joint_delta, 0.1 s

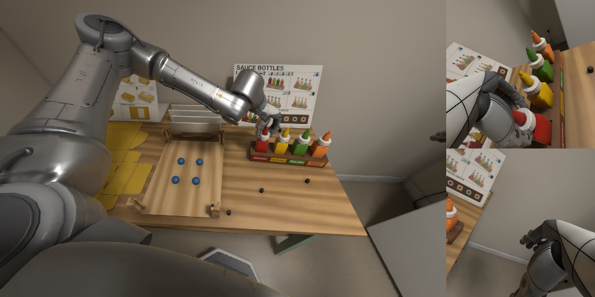R joints 54 105 -45 108 -87 59 -155, 538 -439 247, 0 0 -100, 100 0 0, 104, tips 9 -10 133, 25 112 135, 6 113 135, -11 113 131. L joints 95 52 -97 123 55 -46 66, 590 11 131, 0 1 -100, -74 67 1, 34, tips 14 -23 134, 26 -72 136, 6 -74 135, -11 -44 65. Torso joints 696. Base. Camera 128 24 532, 62 22 -75, 33 -94 0

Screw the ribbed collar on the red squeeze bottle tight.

R499499499500498499501500m500500500 L566505432450736683129485t502478495i499510498m500511496r500499498 T501 B500500500
